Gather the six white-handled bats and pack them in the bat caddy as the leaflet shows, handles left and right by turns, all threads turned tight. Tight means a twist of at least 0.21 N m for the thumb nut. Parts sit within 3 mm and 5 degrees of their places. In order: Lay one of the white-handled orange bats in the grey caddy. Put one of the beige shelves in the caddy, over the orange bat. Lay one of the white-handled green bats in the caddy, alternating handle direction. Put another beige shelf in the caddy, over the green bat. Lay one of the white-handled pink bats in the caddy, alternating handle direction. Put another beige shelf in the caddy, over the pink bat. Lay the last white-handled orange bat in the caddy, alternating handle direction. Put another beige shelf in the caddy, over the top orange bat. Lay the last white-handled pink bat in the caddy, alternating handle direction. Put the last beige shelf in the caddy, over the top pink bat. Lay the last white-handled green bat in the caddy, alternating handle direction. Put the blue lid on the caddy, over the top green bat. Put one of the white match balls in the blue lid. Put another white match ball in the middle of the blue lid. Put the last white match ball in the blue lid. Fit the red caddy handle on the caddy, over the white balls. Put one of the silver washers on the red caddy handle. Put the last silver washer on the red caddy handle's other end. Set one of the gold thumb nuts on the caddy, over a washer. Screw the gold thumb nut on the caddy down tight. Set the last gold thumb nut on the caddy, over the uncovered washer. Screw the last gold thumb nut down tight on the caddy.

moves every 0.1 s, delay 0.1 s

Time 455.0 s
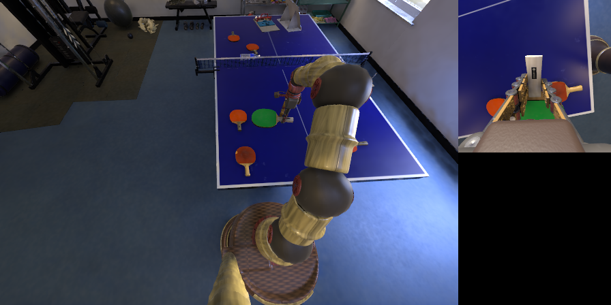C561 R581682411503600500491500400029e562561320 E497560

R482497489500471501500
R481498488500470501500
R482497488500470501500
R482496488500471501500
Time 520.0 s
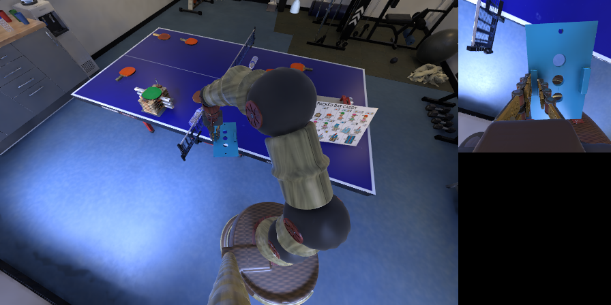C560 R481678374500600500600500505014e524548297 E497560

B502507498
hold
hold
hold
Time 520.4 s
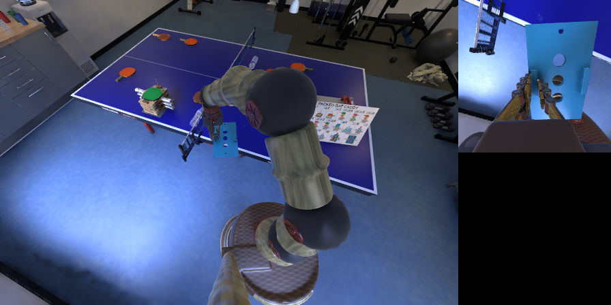C561 R481678374500600500600500505014e523548297 E497560

B500502500
B502505499
B504510497
B505515496
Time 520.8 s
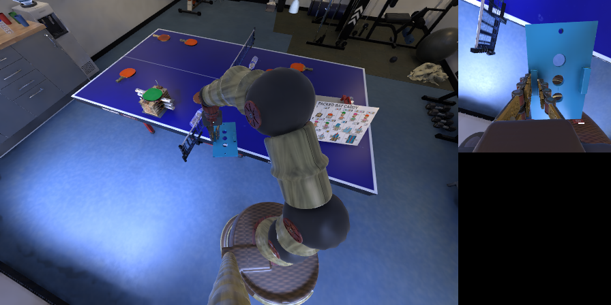C560 R480678375500600500600500505014e521548298 E497560

B506519495
B508524494
B510529492
B511533491
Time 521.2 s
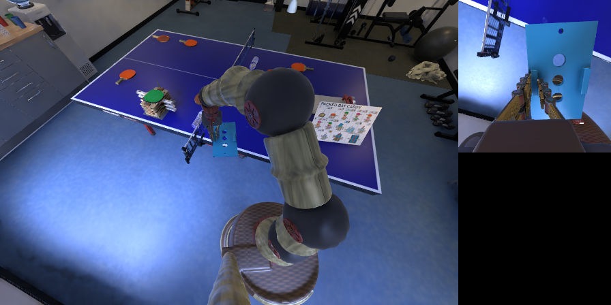C560 R479678375500600500600500505014e522549297 E497560

B513537491
B514541490
B515545488
B517549487
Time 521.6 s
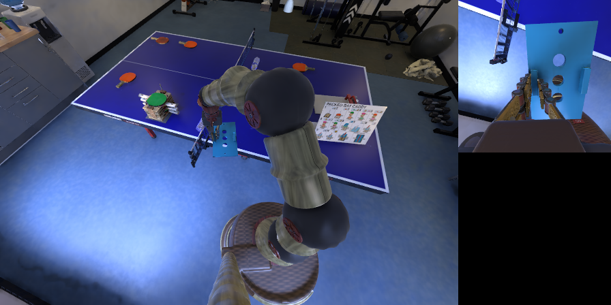C560 R480678375500600500600500505014e523549297 E497560

B518552487
B519555486
B520558485
B521561484
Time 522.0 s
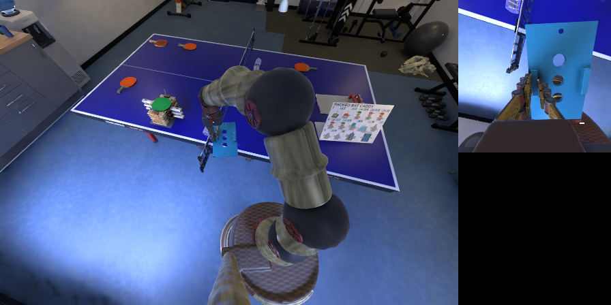C560 R480678375500600500600500505014e524549297 E497560

B522563483
B523565483
B524567483
B524569482
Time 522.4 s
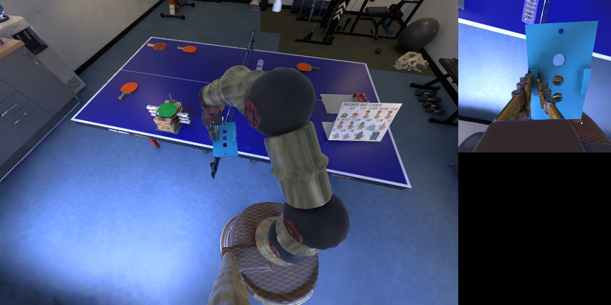C560 R480678375500600500600500505014e525548297 E497560

B524570482
B525571482
B525571482
B525571482
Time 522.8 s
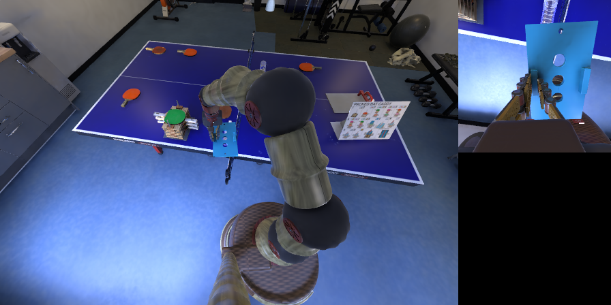C560 R480678375500600500600500505014e525548297 E497560

B525571481
B525571481
B524570482
B524569483
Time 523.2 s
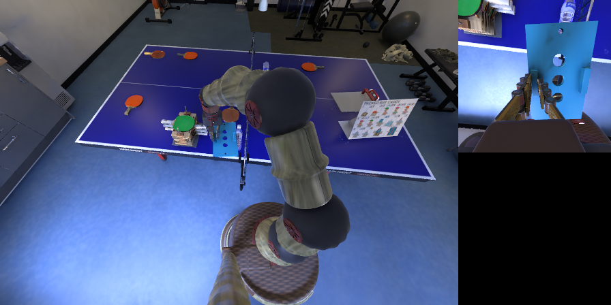C560 R480678374500600500600500505014e525548296 E497560

B524568483
B523566483
B522563483
B521561484
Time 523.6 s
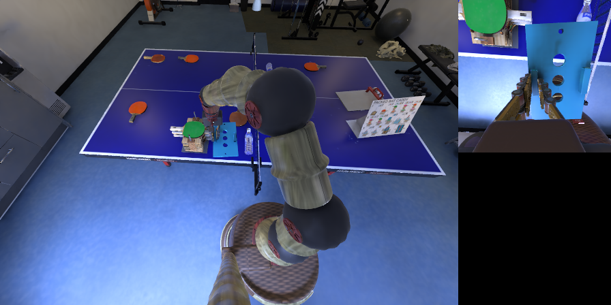C560 R481678374500600500600500505014e526548296 E497560

B520559485
B519556485
B519553486
B517550487
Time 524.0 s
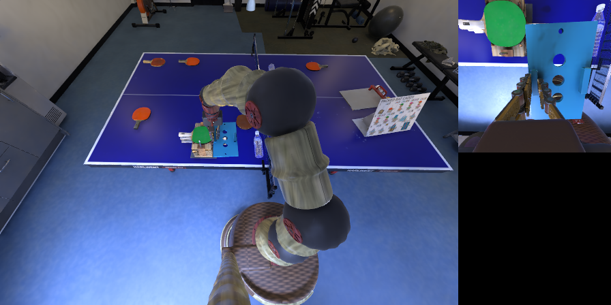C560 R481678374500600500600500505014e525548296 E497560

B516546488
B515542489
B513538490
B511534491
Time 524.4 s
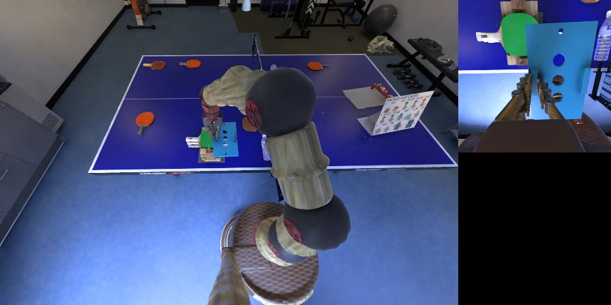C560 R481678374500600500600500505014e525548296 E497560

B510530493
B509525494
B507520495
B505516496
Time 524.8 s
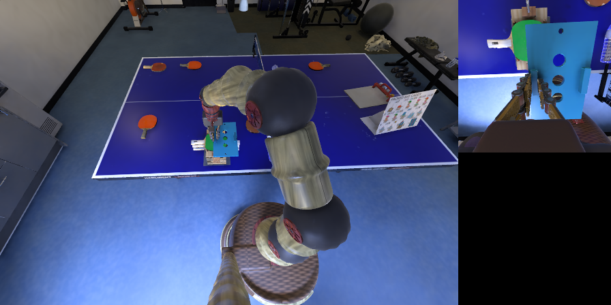C560 R481678374500600500600500505014e524548297 E497560

B504512497
B502507498
B502502499
B507502500
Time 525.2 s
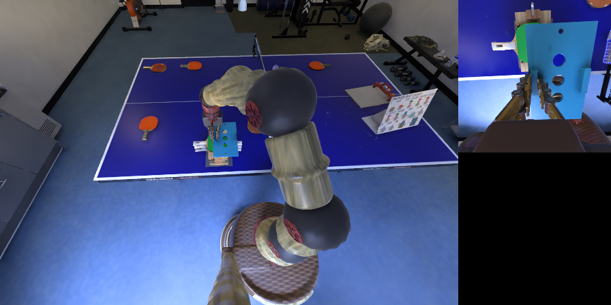C561 R481678374500600500600500505014e523548297 E497560

B515505500
B522509500
B528511500
B533512500
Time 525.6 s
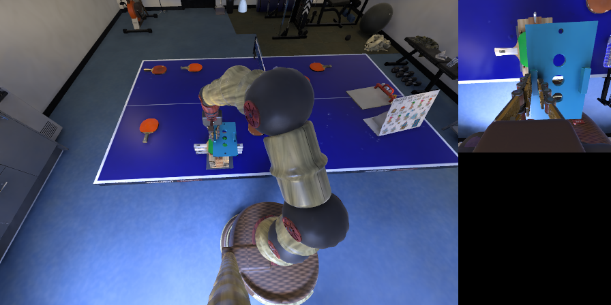C560 R479678376500600500600500505014e521549298 E497560

B534513500
B532512500
B527510500
B521508500
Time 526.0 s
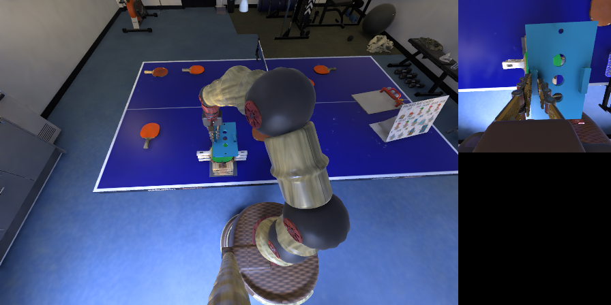C561 R481678374500600500600500505014e523548295 E497560

B513505500
hold
hold
hold
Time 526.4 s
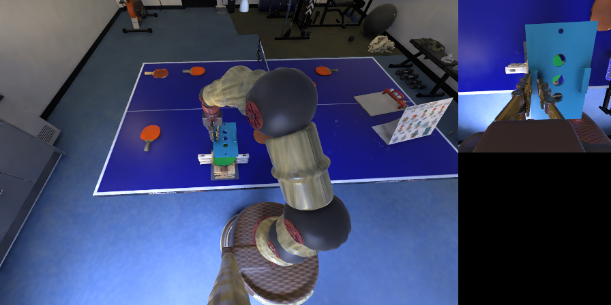C561 R481678373500600500600500505014e523548296 E497560

hold
hold
hold
hold
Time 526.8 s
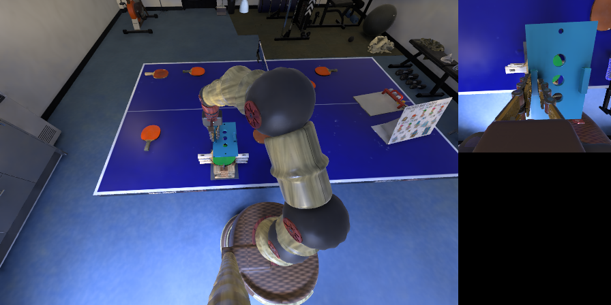C560 R480678375500600500600500505014e522548298 E497560

hold
R501500498
R500504498
R499509497501500500500
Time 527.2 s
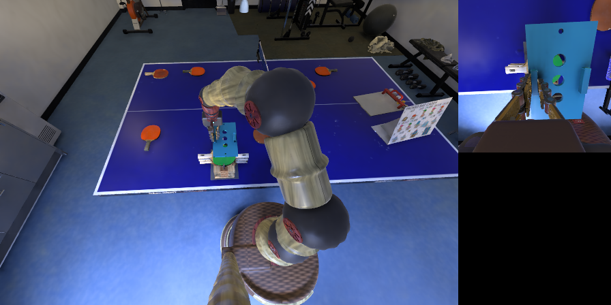C560 R480679374500600500600500505014e522548298 E497560

R498513496501500501500
R497518494
R496522493501500501500
R496523494
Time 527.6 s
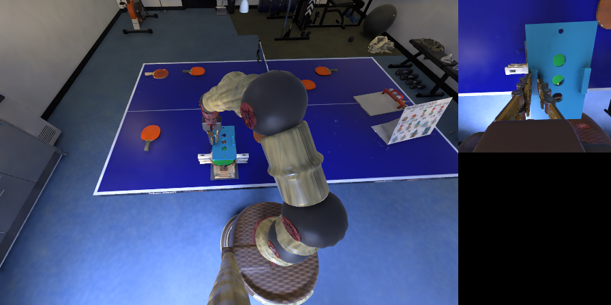C560 R478686373499600501600501505014e520551299 E497560

R497521495501499501500
R499518497
R501514498
R502509499
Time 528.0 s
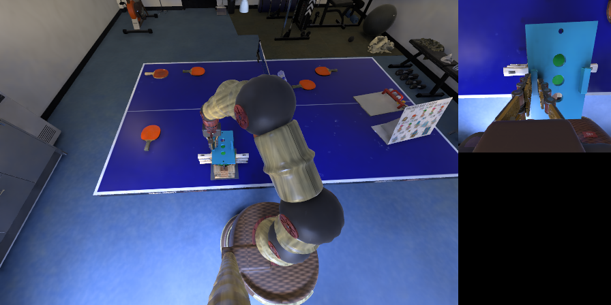C560 R477696371497600502600503506014e518554302 E497560

R502505499
R501501498
hold
hold
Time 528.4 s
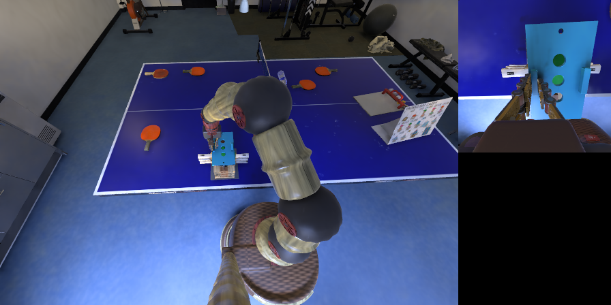C560 R477699371497600502600503506014e517556304 E497560

hold
hold
R502499499
R502500499
R502501499
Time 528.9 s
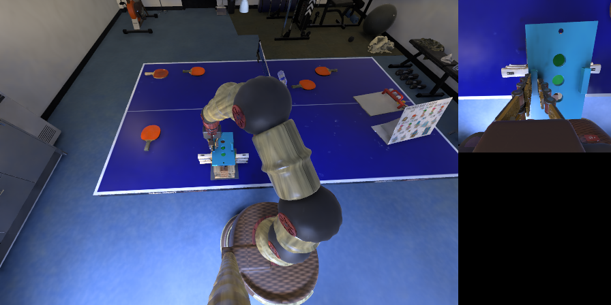C560 R477700371497600502600503506014e517556304 E497560

R502501499
R502502499
R502502499
R501502499
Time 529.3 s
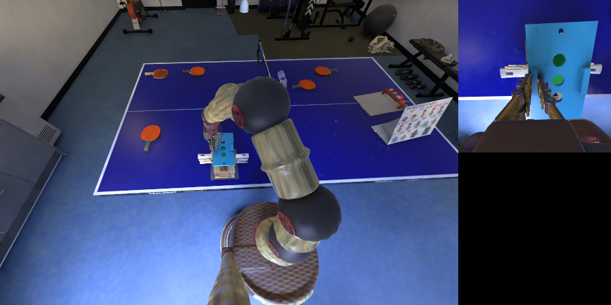C560 R477701371497600502600503506014e516557305 E497560

R501502499
R501503499
R501503499501501500500
R501502499
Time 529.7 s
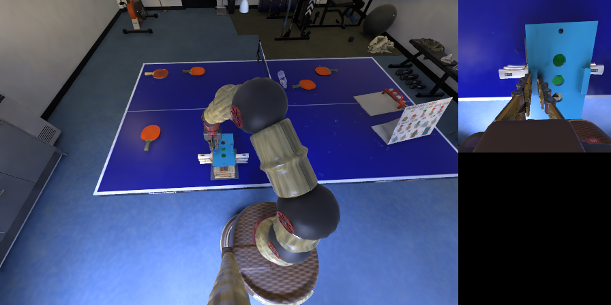C560 R477704371497600502600503506014e516558306 E497560

R502502499
R502502499
R501503499
R501502499
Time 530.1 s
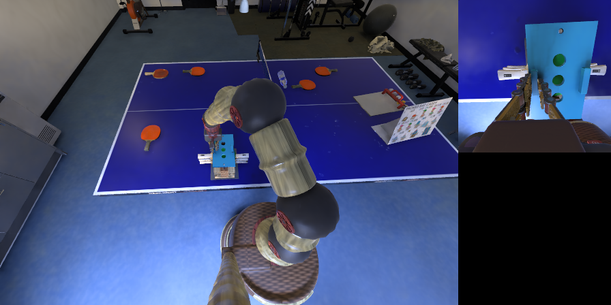C560 R478706371497600503600503505014e516559306 E497560

R501501499
R502499499
hold
R502498499
hold
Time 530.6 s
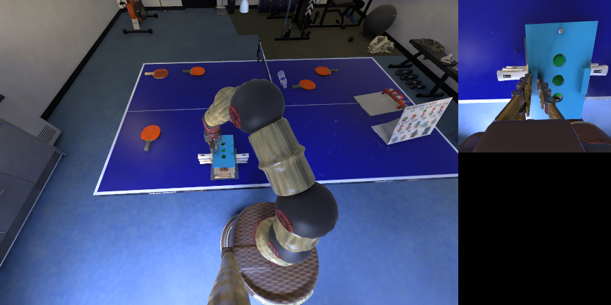C560 R478707371497600503600503505014e515560307 E497560

hold
R501500499499500499500
R501502499499500498500
R501504499498500498500
R501505499498500498500
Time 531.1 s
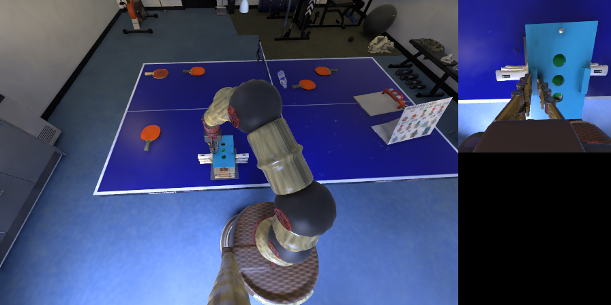C560 R477708371499600501600501506014e515561308 E497560

R501507500499500498500
R501509499
R501511499
R501512499
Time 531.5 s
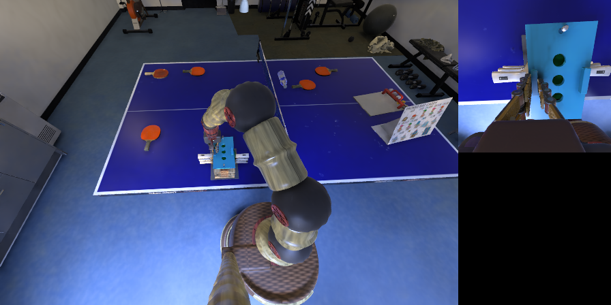C560 R478713371500600499600500506014e513564311 E497560

R501511499
R501508499
R501504499
R501502499
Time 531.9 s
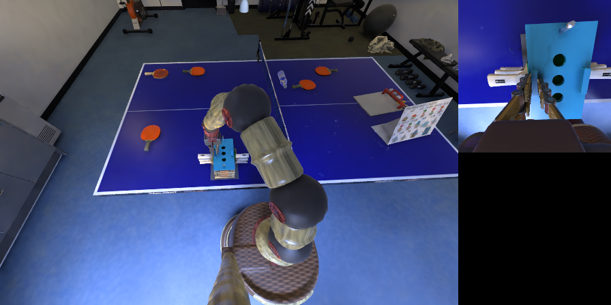C561 R477718371500600499600500506014e511567313 E497560

R501501499
R501501499
hold
hold
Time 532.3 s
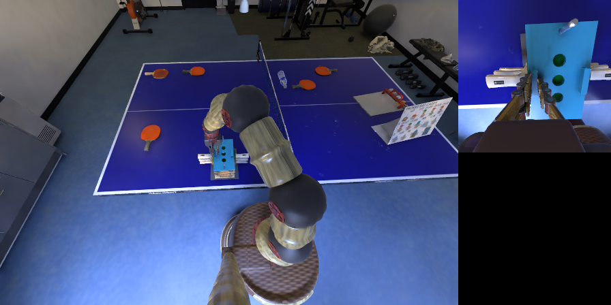C560 R477720371500600500600500506014e511568314 E497560

hold
R501499499500500500514
hold
hold
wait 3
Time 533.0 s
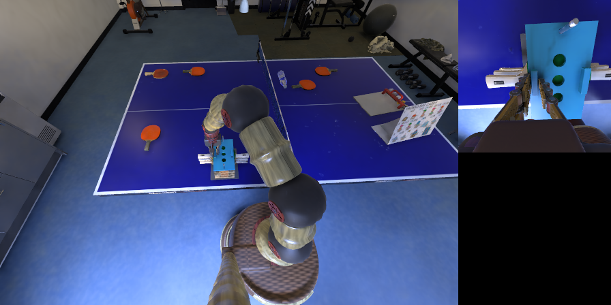C560 R477720372500600499600500506023e511568314 E497560

hold
hold
R501494499
R501488499
R501480499
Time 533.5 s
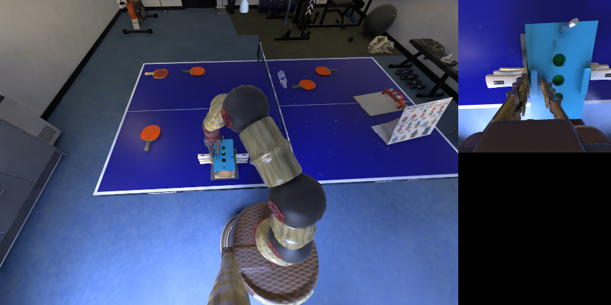C560 R477719371500600499600500506028e511568314 E497560

R501474499
R501465499
R501457499
R503450499499501500500
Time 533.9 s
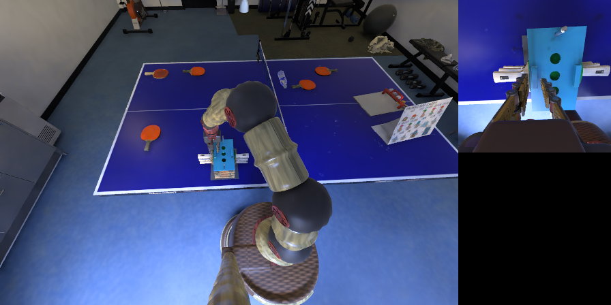C560 R477709371500600500600500506028e513562309 E497560

R507447499
R516452500500503500525
R528463501500506500500
R541476500499508499500
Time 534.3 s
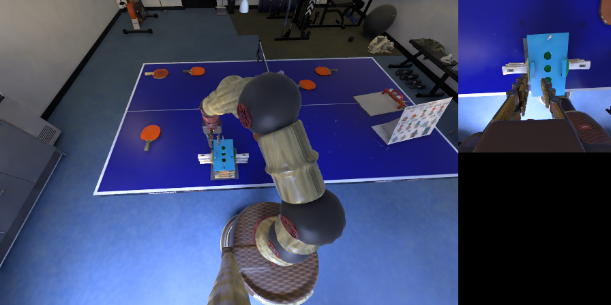C560 R480688372500600500600500503028e520551300 E497560

R550487501499509499500
R555495501500510500500
R556498501500511500500
R556497501500511499500
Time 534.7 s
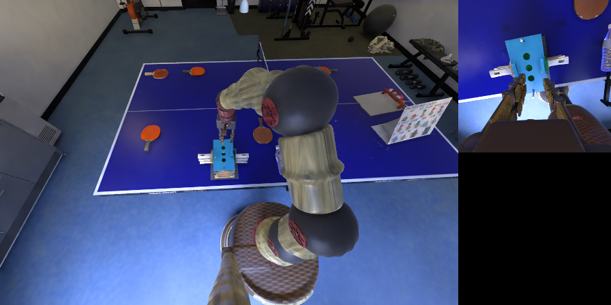C560 R500682372499600499600501490043e530546296 E497560

R556498500500511499500
R556498500500511499500
R557498500500511499500
R557498501500511499500
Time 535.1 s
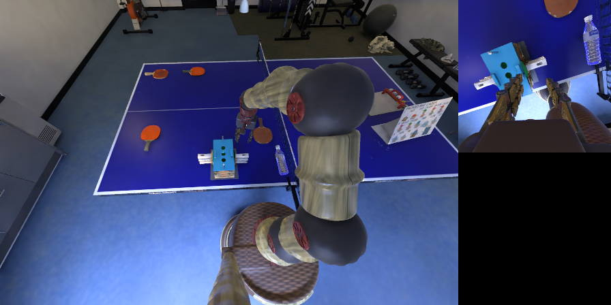C560 R523681373499600499596501474053e539544294 E497560

R557498501500511499500
R557498501500511498500
R556498501500511498500
R556498500500511499500
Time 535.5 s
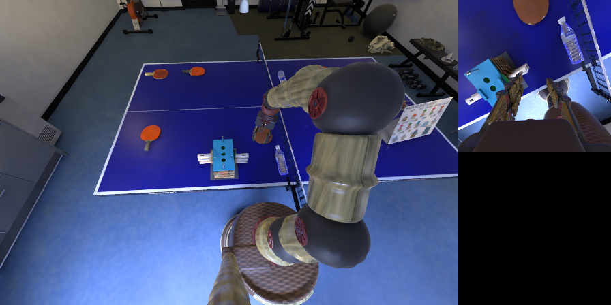C560 R547681374499600500591501458053e547544293 E497560

R557498500500510499500
R557498501500511499500
R556498501500511499500
R556498501500511498500
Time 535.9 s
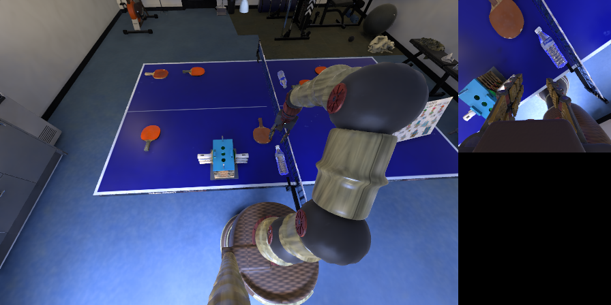C560 R570680375499600500583501444053e556545295 E497560

R556498501500511498500
R556497501500511499500
R556498501500510499500
R556498501500510499500
